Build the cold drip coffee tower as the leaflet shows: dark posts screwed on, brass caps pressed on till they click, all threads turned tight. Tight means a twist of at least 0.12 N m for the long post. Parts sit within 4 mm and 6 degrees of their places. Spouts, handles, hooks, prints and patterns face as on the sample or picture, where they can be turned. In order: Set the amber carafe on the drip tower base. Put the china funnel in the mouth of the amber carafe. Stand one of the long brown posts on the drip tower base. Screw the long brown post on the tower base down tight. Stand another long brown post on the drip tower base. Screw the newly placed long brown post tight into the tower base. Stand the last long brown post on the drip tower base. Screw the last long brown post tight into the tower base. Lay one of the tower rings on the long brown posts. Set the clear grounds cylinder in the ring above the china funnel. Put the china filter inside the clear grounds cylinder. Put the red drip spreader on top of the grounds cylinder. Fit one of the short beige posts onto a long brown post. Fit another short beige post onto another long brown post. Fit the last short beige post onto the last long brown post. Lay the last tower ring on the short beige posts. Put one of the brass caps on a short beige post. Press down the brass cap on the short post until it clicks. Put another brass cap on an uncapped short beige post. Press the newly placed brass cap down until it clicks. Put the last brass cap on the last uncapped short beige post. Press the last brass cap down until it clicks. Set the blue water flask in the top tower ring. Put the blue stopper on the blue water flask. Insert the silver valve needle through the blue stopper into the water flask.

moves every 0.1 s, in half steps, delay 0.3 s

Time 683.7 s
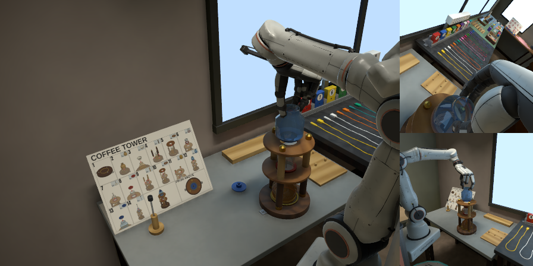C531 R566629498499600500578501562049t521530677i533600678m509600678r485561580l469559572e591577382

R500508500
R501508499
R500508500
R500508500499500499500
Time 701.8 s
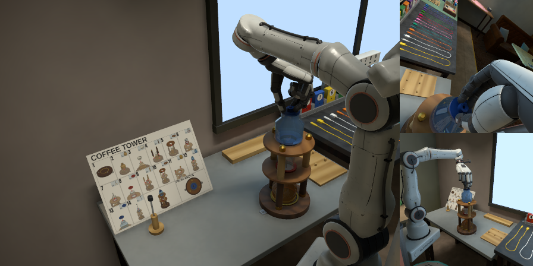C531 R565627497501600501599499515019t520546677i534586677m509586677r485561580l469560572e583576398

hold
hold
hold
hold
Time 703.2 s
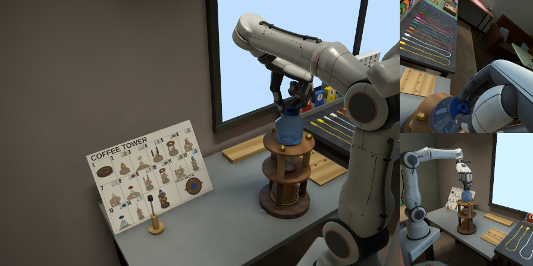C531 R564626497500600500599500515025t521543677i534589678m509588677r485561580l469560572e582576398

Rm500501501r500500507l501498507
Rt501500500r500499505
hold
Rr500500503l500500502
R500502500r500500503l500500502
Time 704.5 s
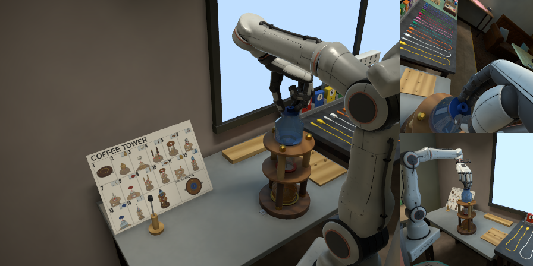C531 R564626497500600500599500515027t522542677i534590678m509590678r486558594l470556584e582576398

R422470482500494500500
R404500478500490500500
R399528476500488500500
R399542476499488501500
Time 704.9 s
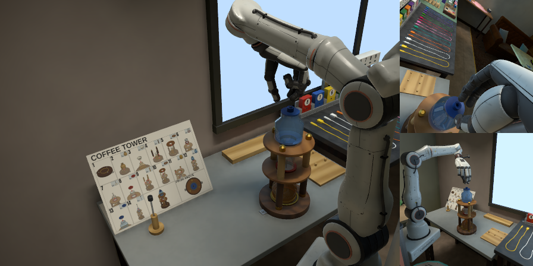C531 R557615496500600500599500516026t522543677i534590678m509590678r486558594l470555585e581576401

R404546478499488501500
R402550476499486501500
R408550476500486503500
R405552476499486504500
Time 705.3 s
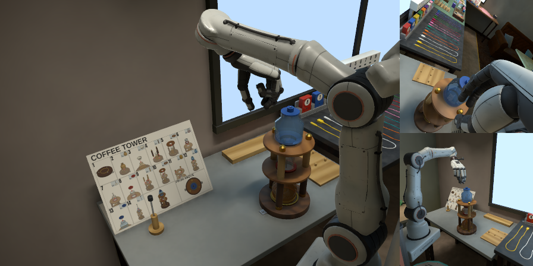C531 R536622491501600500597499524026t522543677i534590678m509590678r486558594l470555585e576577405

R405550476499486504500
R405550476500486503500
R405550476500486503500
R405550476500486503500
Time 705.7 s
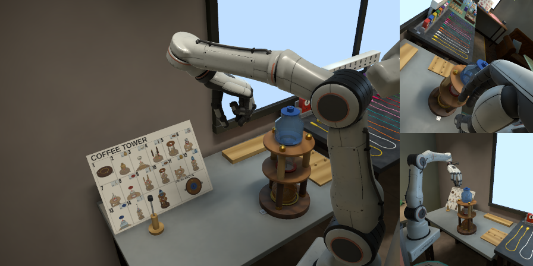C531 R515633486501600500594499534026t522543677i534590678m509590678r486558594l470555585e568578408

R407548478500486503500
R405548476499486504500
R407548478499486504500
R407550478500486503500
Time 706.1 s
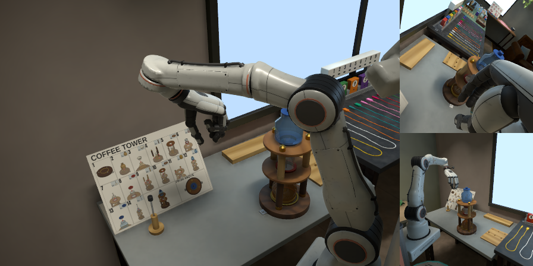C531 R494644481502600500590498543026t522543677i534590678m509590678r486558594l470555585e557581412

R408550476501486504500
R405550476499486504500
R408550479500486503500
R411554479500486503500
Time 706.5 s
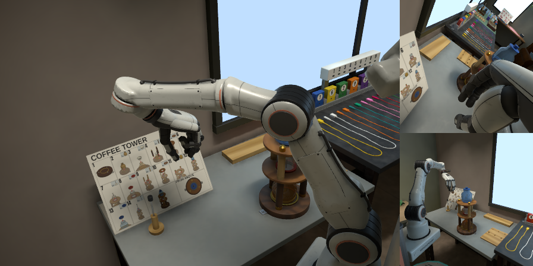C531 R474654477502600500586498552026t522543677i534590678m509590678r486558594l470555585e543588414

R419560479501490504500
R435564483501494504500
R455566489499496504500
R479558496499498504500
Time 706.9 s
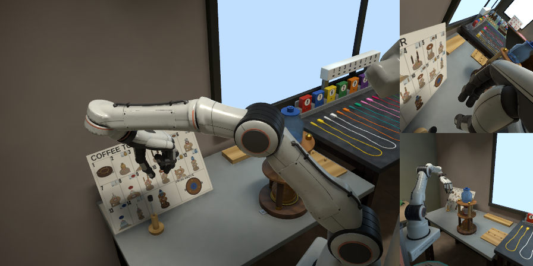C531 R453666472502600500580498560026t522543677i534590678m509590678r486558594l470555585e528598415

R496540499
R503516500
hold
hold
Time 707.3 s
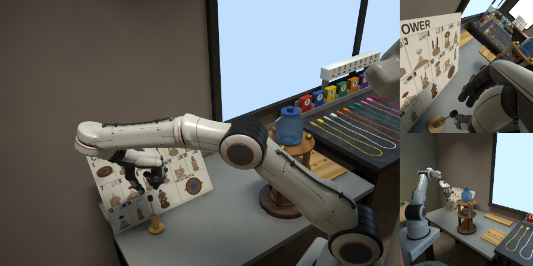C531 R445680470501600500579499561026t522543677i534590678m509590678r486558594l470555585e520606416

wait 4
R504498501
hold
hold
hold
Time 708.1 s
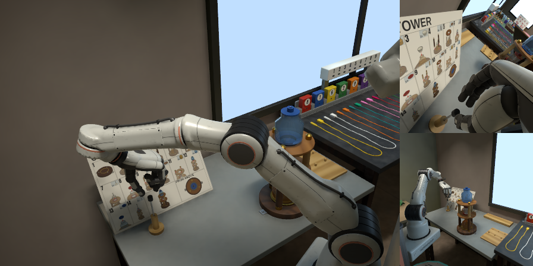C531 R445681470500600500579500562026t522543677i534590678m509590678r486558594l470555585e520606416

R500514500
R499532499
R499538499
R501532499501498501500
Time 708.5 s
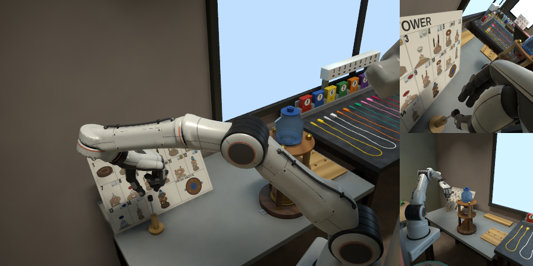C531 R445681470500600500579500562026t522543677i534590678m509590678r486558594l470555585e520605416

R503518500
hold
R503496500
hold
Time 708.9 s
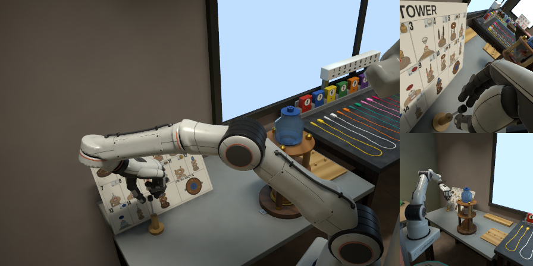C531 R445689470500600500578500562026t522543677i534590678m509590678r486558594l470555585e519607416

Rt500503500i500496500m500497500
Rt500505500i500494500m500494500
Rt500505500i500494500
Rt500505500i500494500m500494500
Rt500505500i500494500m500494500
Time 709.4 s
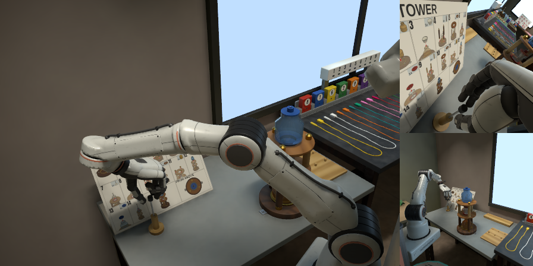C531 R445689470500600500578500562024t522544677i534590678m509589678r486558594l470555585e519607416

Rt499505500i500494500m500494500
Rt499500499i500493499m500499499
Rt500503499i499498499m500497499
Rt500508498i499498499m499496498r500500498l500500499
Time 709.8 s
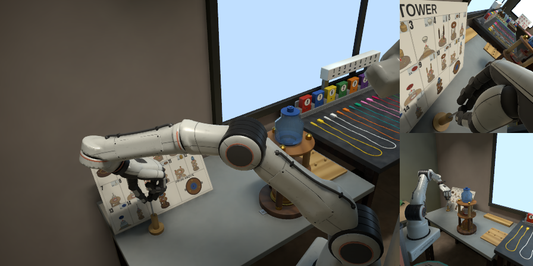C531 R445689470500600500578500562011t522550677i534581679m509582679r486558594l470555585e519607416

Rt501511497m499495498r500500496l501500496
Ri499497499r500500496
Rr500500496l501501496
Rt500508498m500495498r500500496l501501496
